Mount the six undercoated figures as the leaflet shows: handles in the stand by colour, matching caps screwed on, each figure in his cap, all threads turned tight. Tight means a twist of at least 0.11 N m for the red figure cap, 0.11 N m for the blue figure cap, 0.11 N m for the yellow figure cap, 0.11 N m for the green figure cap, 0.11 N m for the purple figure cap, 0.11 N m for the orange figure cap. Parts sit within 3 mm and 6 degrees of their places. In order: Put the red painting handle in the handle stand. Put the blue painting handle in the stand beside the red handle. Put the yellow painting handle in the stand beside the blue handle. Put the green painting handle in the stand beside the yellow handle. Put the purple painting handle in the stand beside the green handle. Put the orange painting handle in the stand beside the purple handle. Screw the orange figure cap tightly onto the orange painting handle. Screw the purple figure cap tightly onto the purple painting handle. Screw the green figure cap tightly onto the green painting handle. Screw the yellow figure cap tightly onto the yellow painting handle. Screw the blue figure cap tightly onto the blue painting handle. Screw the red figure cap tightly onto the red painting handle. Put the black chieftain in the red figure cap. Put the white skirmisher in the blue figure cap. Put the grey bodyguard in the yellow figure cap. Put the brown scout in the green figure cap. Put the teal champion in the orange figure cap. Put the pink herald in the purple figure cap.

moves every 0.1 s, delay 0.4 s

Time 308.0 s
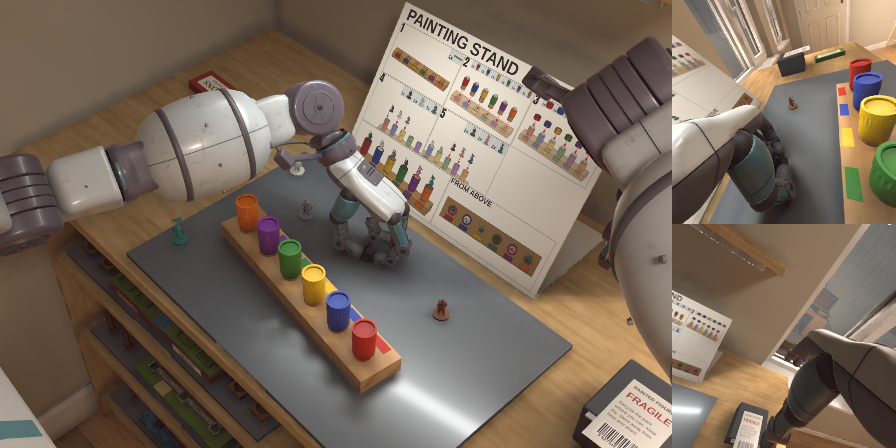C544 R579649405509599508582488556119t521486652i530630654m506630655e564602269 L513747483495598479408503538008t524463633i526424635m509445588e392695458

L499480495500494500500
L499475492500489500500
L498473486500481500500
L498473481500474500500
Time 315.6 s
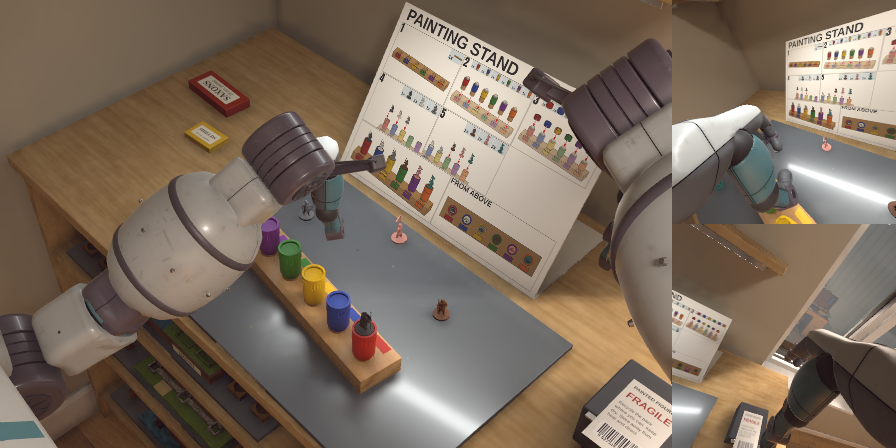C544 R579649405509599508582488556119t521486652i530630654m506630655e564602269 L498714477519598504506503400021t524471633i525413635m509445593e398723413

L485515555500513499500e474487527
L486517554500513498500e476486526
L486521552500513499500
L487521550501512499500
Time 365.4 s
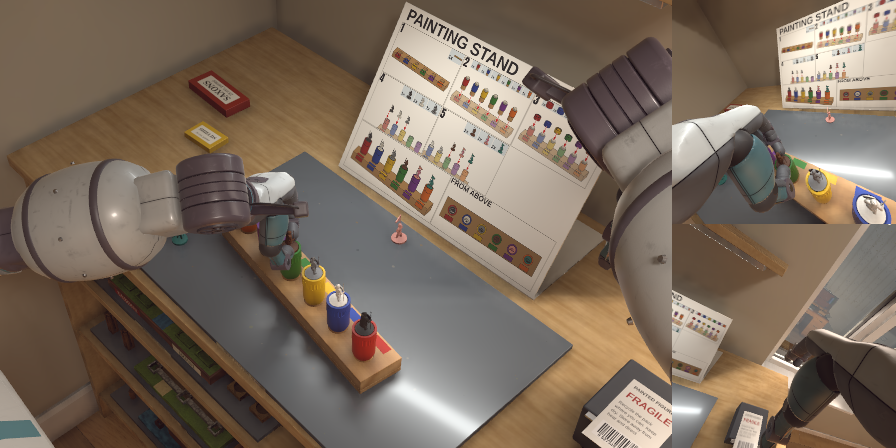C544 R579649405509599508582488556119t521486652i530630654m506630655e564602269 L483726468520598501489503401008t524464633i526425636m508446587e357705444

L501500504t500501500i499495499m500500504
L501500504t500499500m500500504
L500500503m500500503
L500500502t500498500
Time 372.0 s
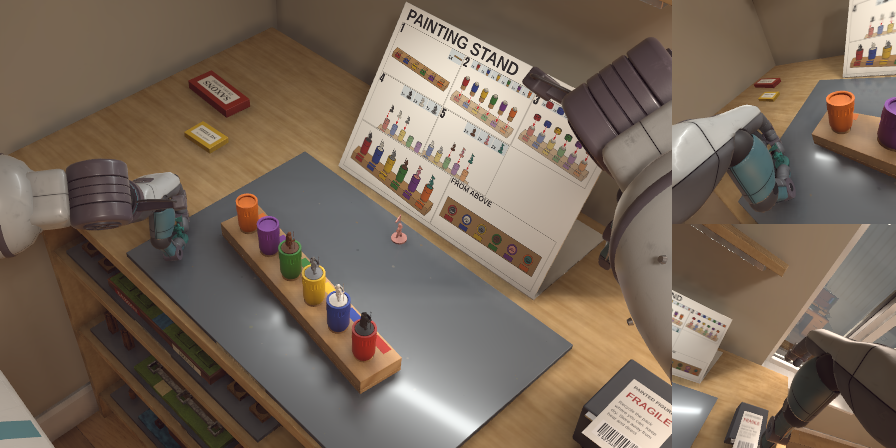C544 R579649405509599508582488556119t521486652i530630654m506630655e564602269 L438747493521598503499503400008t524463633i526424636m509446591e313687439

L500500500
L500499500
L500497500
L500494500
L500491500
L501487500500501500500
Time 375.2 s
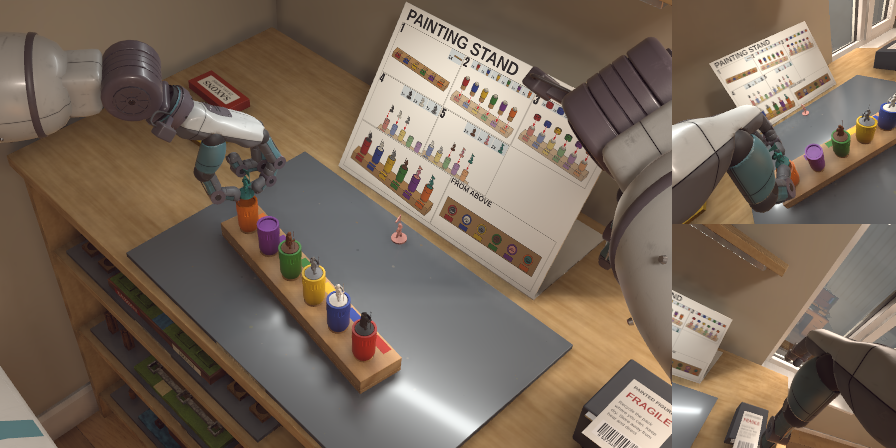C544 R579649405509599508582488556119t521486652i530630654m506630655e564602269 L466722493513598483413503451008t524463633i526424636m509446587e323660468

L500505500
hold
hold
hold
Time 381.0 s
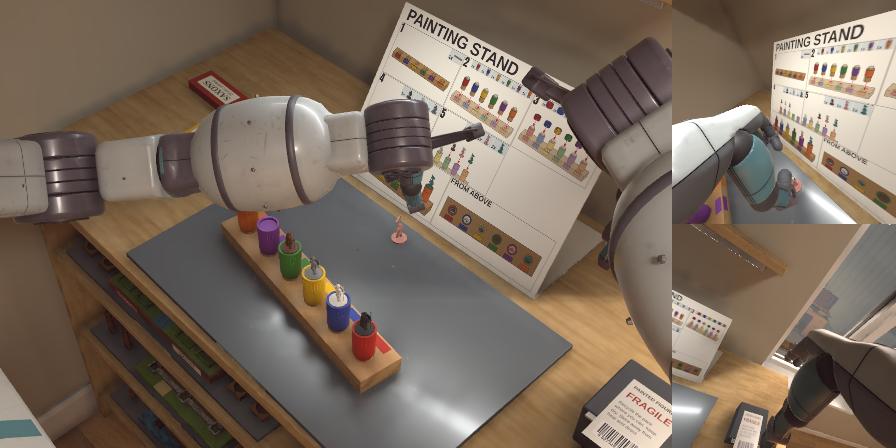C544 R579649405509599508582488556119t521486652i530630654m506630655e564602269 L525720493519598510529504404020t524470633i526413635m509446593e409686462

Le501466519
Le502476514
hold
hold
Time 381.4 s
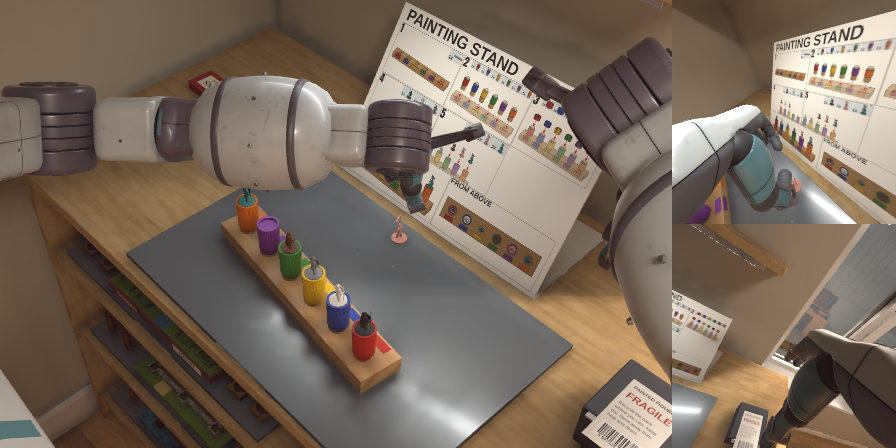C544 R579649405509599508582488556119t521486652i530630654m506630655e564602269 L525720493519598510529504404020t524470633i526413635m509446593e408673472

hold
hold
L500500500
L500501500
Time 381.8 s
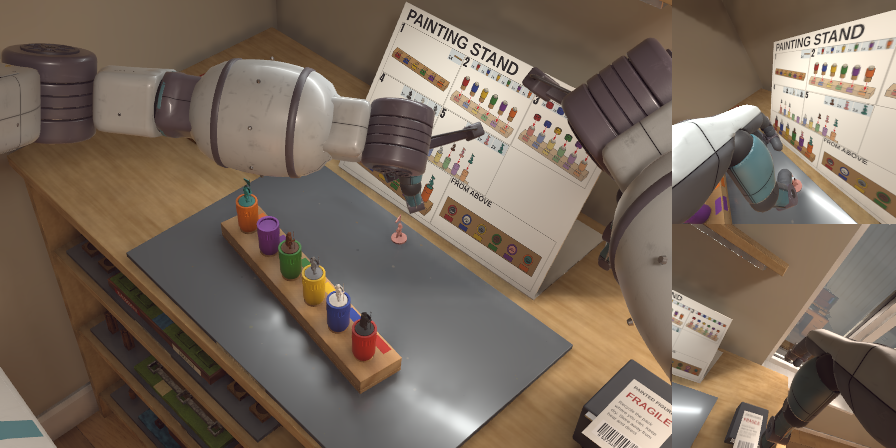C544 R579650405509599508582488556119t521486652i530630654m506630655e564602269 L525720493518598509529504404020t524470633i526413635m509446593e409663477

L500504500
L500511500
L499519500
L499524500
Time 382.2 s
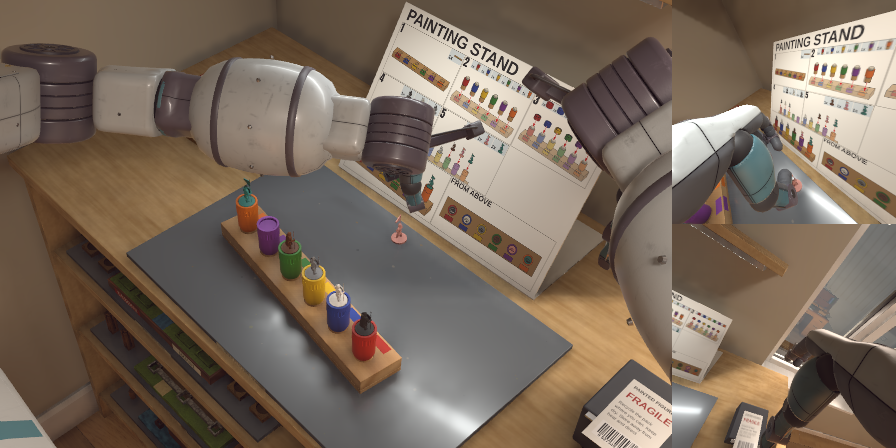C544 R579649405509599508582488556119t521486652i530630654m506630655e564602269 L525720493518598509528503404020t524470633i526413635m509446593e409663477

L500523500e500507496
L500519500e500504497
L500511501
L499508500
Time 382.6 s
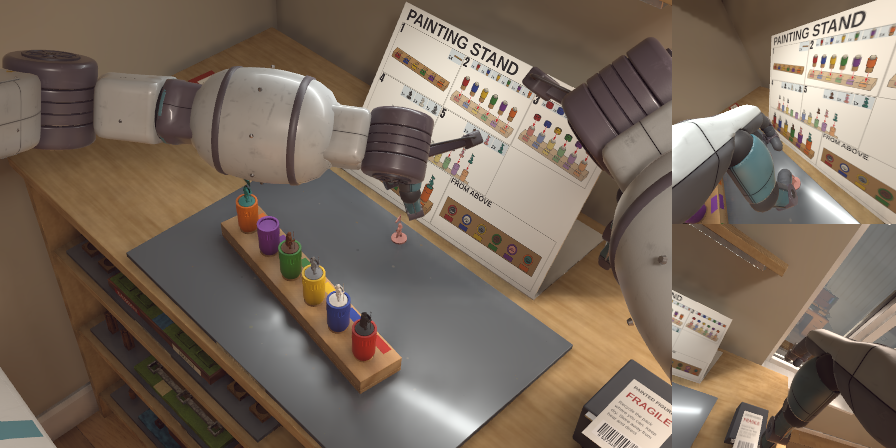C544 R579649405509599508582488556119t521486652i530630654m506630655e564602269 L525725494518598509528503404020t524470633i526413635m509446593e409665477

hold
hold
hold
hold
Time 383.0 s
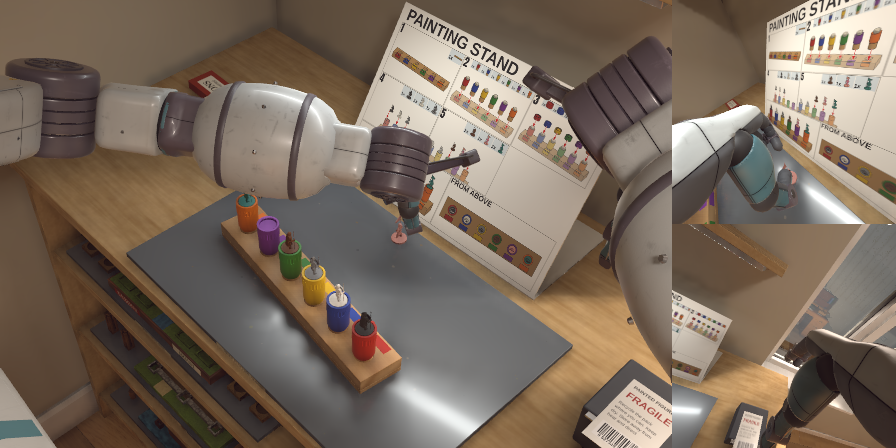C544 R579649405509599508582488556119t521486652i530630654m506630655e564602269 L525732494518598509528503404020t524470633i526413635m509446593e409667475

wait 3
L499506500
L499512500
L499520500
L500523500
L500523500
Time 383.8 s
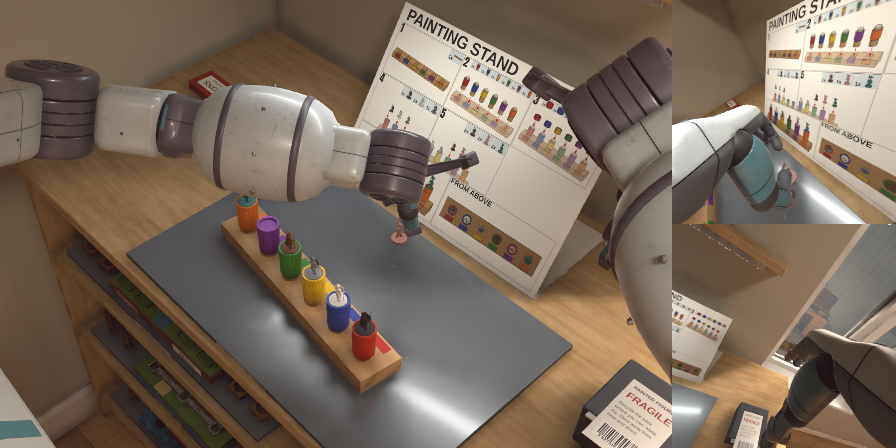C544 R579649405509599508582488556119t521486652i530630654m506630655e564602269 L525732494519598509528503404020t524470633i526413635m509446593e409668475

L501520500e502506496
L500516500e502503497
L500512499
L500509500
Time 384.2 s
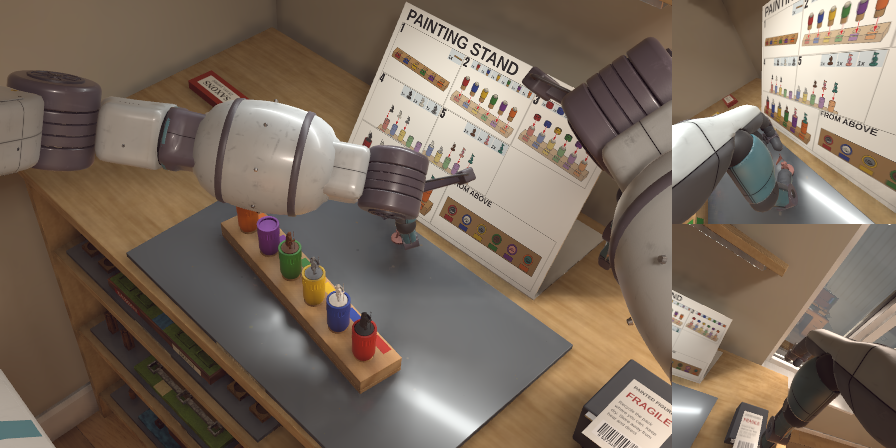C544 R579649405509599508582488556119t521486652i530630654m506630655e564602269 L524741494518598509528503404020t524470633i526413635m509446593e409671473

L499507500
L499504500
hold
hold
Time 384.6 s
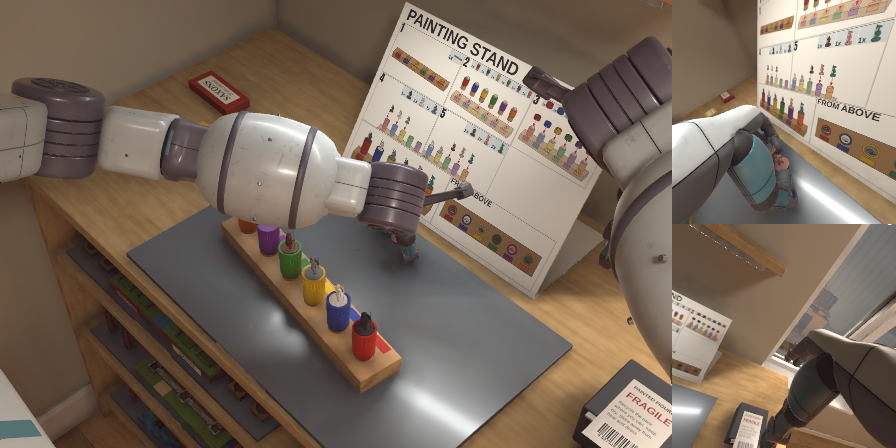C544 R579649405509599508582488556119t521486652i530630654m506630655e564602269 L525746493519598509528503404020t524470633i526413635m509446593e409673472

L500501501t500498501i500503500
L500500501t499494500i500507500
Lt500491500i501509500
Lt500498500i500500499
Lt500501500i500500499m500500498
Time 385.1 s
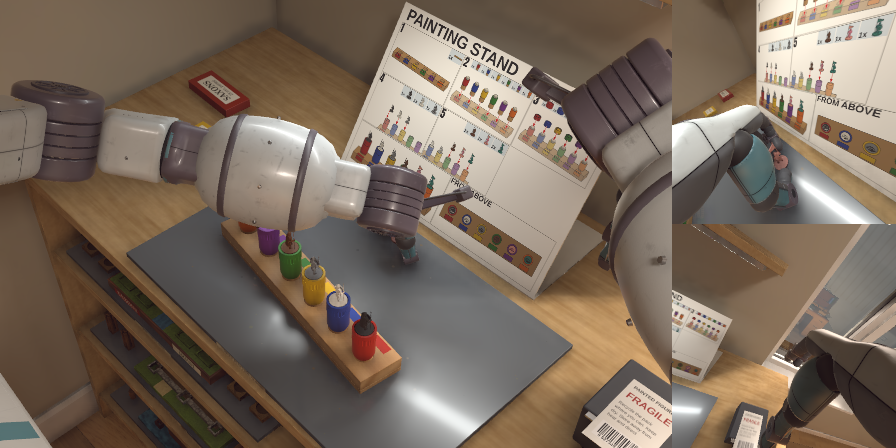C544 R579649405509599508582488556119t521486652i530630654m506630655e564602269 L525747493519598508528503404020t525470633i526413635m509446593e409674471

Lt500501500m500500496
hold
Lm500500497
Li500501500m500500497
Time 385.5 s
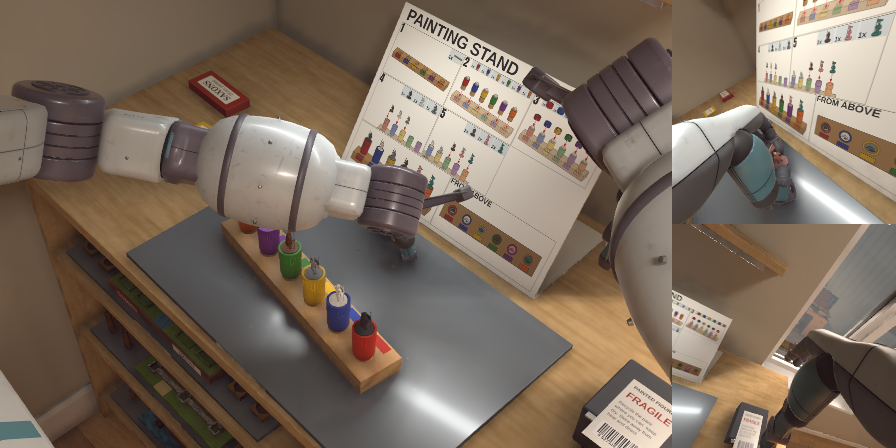C544 R579649405509599508582488556119t521486652i530630654m506630655e564602269 L525747493519598509528503404012t524464633i526419634m509446593e409674471

hold
hold
Lt500499500i500501500
hold
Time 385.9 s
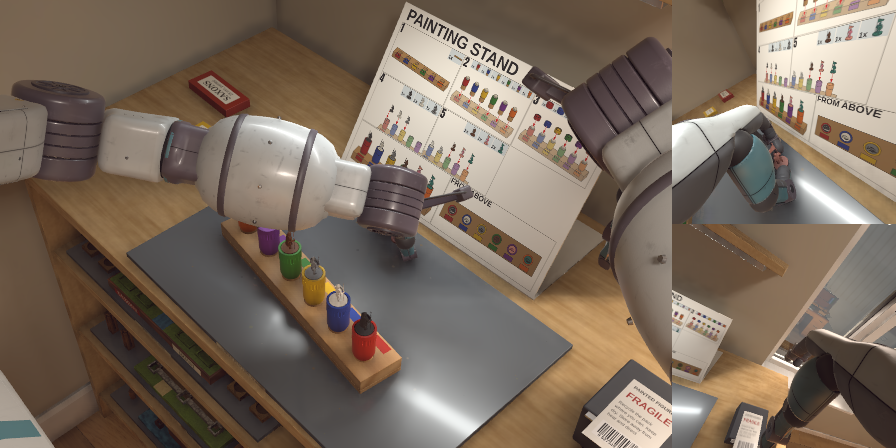C544 R579649405509599508582488556119t521486652i530630654m506630655e564602269 L525747494519598509528503404012t524465633i526419634m509446588e409673471

hold
hold
Li500501501
hold
Lt500499500i500501500
Lt500499500i500501500
hold
Lt500499500i500501500
Lt500499500
Li500501500
Lt500499500
Li500501500
Lt500498500
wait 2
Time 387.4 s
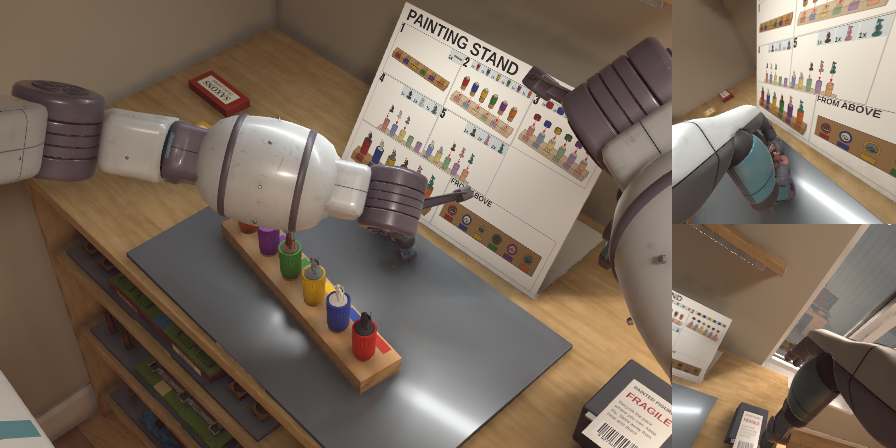C544 R579649405509599508582488556119t521486652i530630654m506630655e564602269 L525747494519598509528503404008t525462633i526423635m509446587e409673471

hold
L500500500i501502499
L500499500
L500497500
L500494500
L499490500
L498486500500502500500
L496481499500505500500
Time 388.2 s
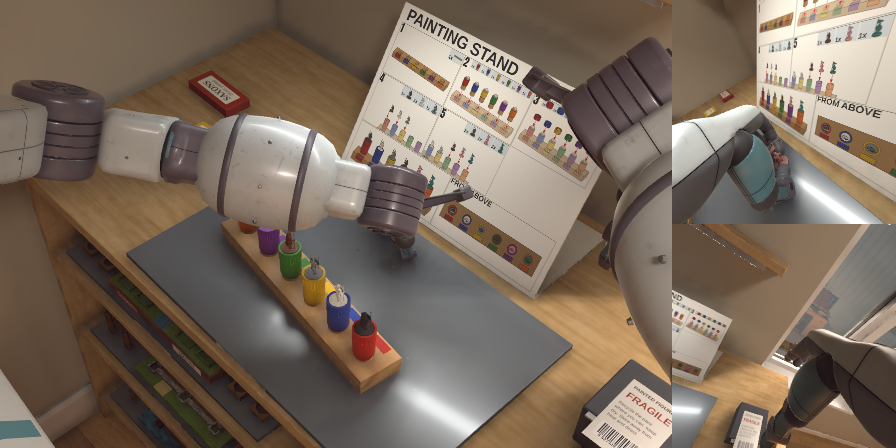C544 R579649405509599508582488556119t521486652i530630654m506630655e564602269 L525747493519598509528503404008t525462633i527423635m509446587e409673471

L492476498499509500500e482486514
L486473497499515500500e470481518
L480472496500521500500e458478520
L475474494500526500500e449476520
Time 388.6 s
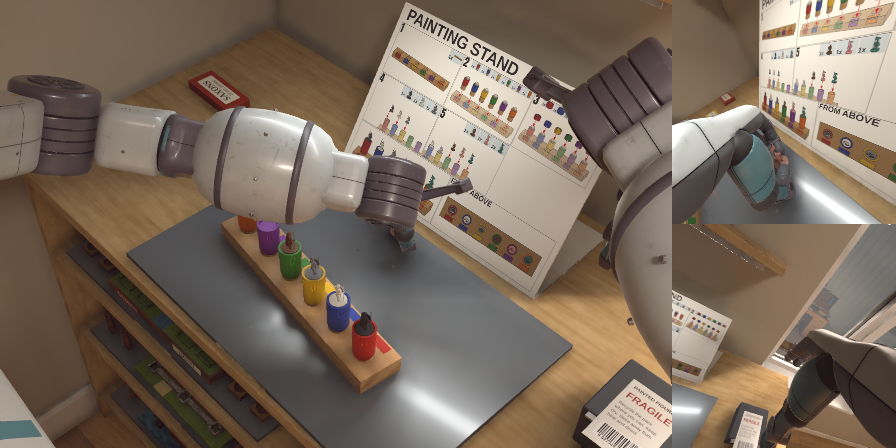C544 R579649405509599508582488556119t521486652i530630654m506630655e564602269 L524742494519598509527504404008t525462633i527423635m509446587e408672472

L472478493499529500500e444474518
L472483493499531500500e442473515
L472484494499532500500
L472488493498532500500
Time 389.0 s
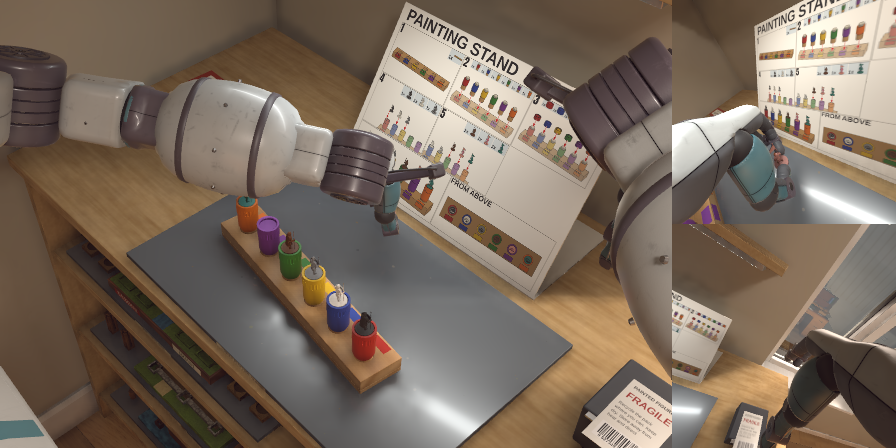C544 R579649405509599508582488556119t521486652i530630654m506630655e564602269 L518731492520598505504504400008t525462633i527423635m509446587e397666479

L472489494498532499500
L472490494499532499500
L471492494499532499500e456469502
L472494493498532500500e463468501
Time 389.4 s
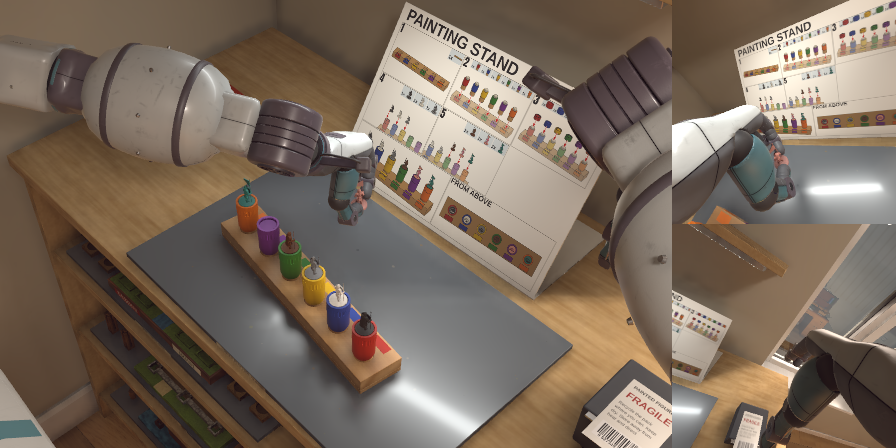C544 R579649405509599508582488556119t521486652i530630654m506630655e564602269 L507725489519598496462504408008t525462633i527423635m509446587e375655485

L472496494498532500500
L474496494498531499500
L475499494498529500500
L477501495498527500500e488479501
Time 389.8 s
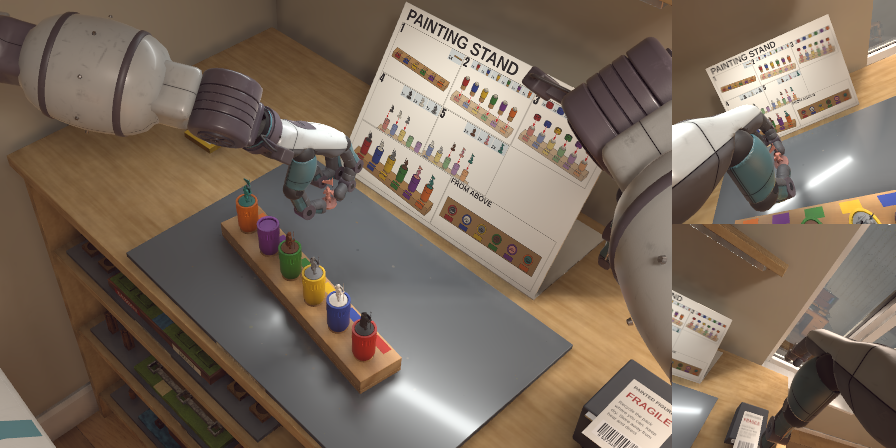C544 R579649405509599508582488556119t521486652i530630654m506630655e564602269 L495721486515598488426503433008t525462633i527423635m509446587e356644487

L479501495499526500500
L480503496499525500500
L483504496498522500500
L486505496498518500500
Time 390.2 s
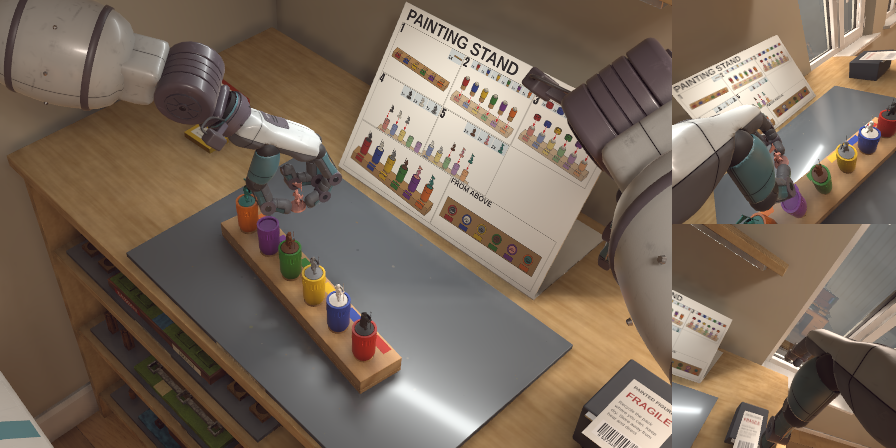C544 R579649405509599508582488556119t521486652i530630654m506630655e564602269 L486720483509598482407503464008t525462633i527423635m509446587e346634487

L491505497499512500500
L495504498499508500500
hold
L500501500
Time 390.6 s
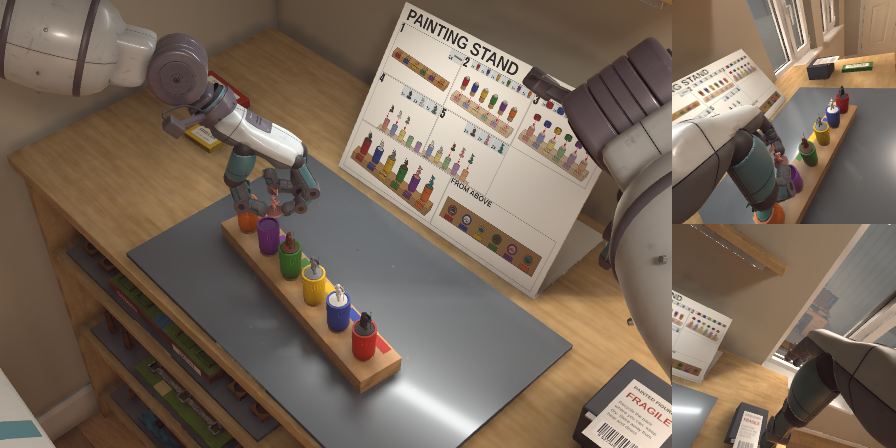C544 R579649405509599508582488556119t521486652i530630654m506630655e564602269 L476721481503598479400503501008t525462633i527423635m509446587e343630486

hold
hold
hold
hold
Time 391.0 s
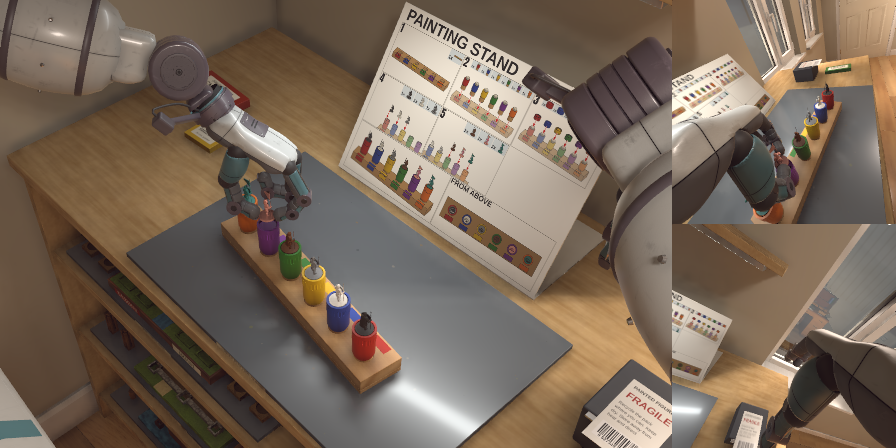C544 R579649405509599508582488556119t521486652i530630654m506630655e564602269 L474722480501598478401503511008t525462633i527423635m509446587e342631486

hold
L499502500
L498505501
L498507501
L499507500
L500506500
L500505500
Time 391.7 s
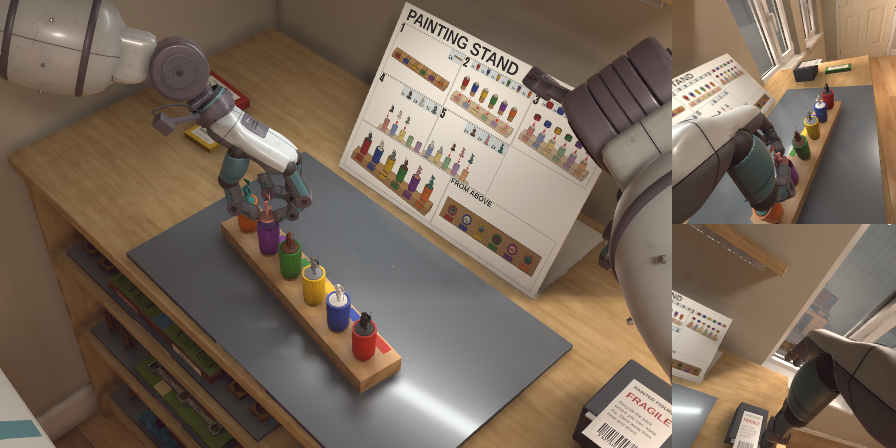C544 R579649405509599508582488556119t521486652i530630654m506630655e564602269 L474723480501598478401503510008t525462633i527423635m509446587e343631486

hold
hold
hold
Li500501500
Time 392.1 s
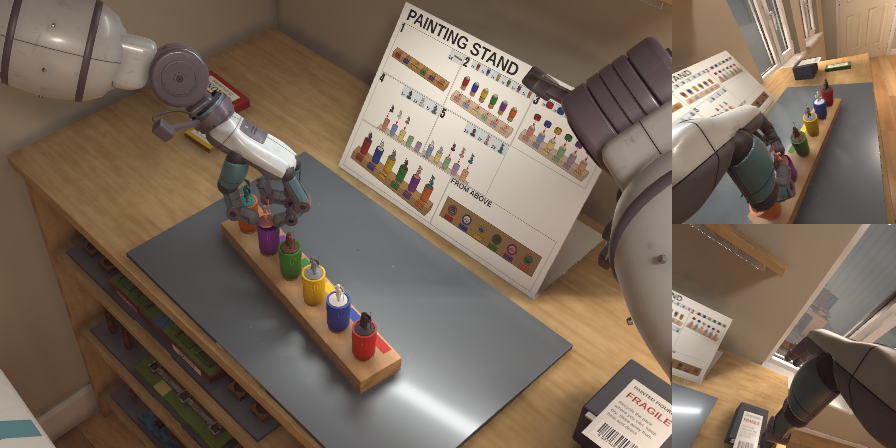C544 R579649405509599508582488556119t521486652i530630654m506630655e564602269 L474726480501598478401503510008t525462633i527423635m509446587e343632486

Lt500500499i500501500
Lt500501500i500499500
hold
L501500500t500502500i500498500
L502500500i499497500m500500503
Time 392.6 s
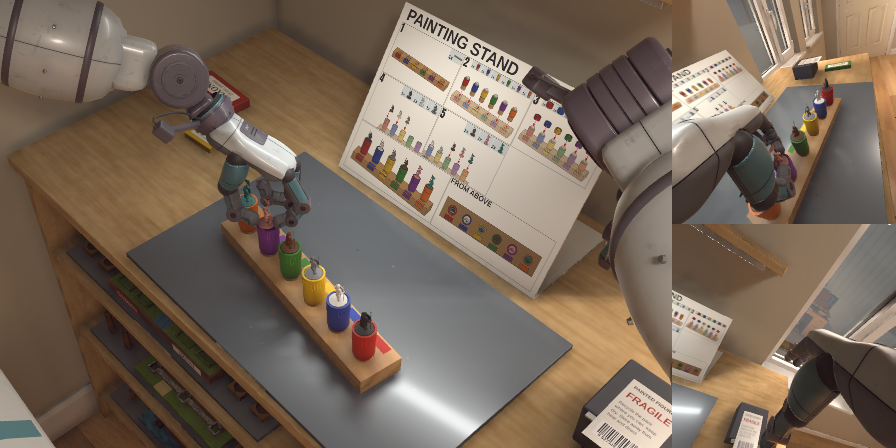C544 R579649405509599508582488556119t521486652i530630654m506630655e564602269 L474726480501598478401503510008t525462633i527423635m509446587e343633486

L503500500m500500504
L504500500m500500504
L504500499m500500503
L503500499
